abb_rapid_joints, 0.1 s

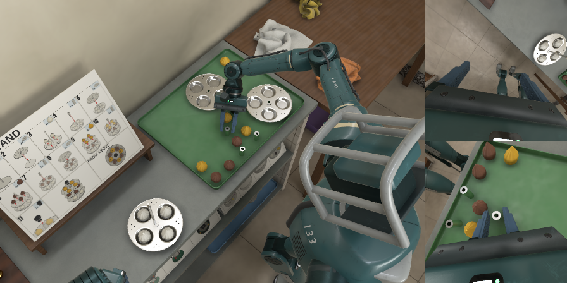R joints 73 72 -99 76 131 -70 -109, 419 -386 42, -6 61 -79, 99 12 2, 29. L joints 111 52 -96 86 103 -101 35, 495 308 303, 0 0 -100, 0 -100 0, 110. Torso joints 398. Base. Camera 232 401 1292, 15 -49 -86, -96 -28 -1
T_ROB_R: MoveAbsJ [72.8,71.6,-98.9,76.3,131.5,-70.3,-108.6], vmax, fine, tool0;
T_ROB_R: g_MoveTo 29.2;
T_ROB_L: MoveAbsJ [111.5,51.9,-96.2,86.4,102.6,-101.4,35.1], vmax, fine, tool0;
T_ROB_L: g_MoveTo 110.0;
Set_torso [398.4];
Set_base [0.0,0.0,0.0];

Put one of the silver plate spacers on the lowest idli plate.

T_ROB_R: MoveAbsJ [71.7,71.1,-98.8,75.7,131.7,-69.7,-109.2], vmax, fine, tool0;
T_ROB_R: g_MoveTo 26.7;
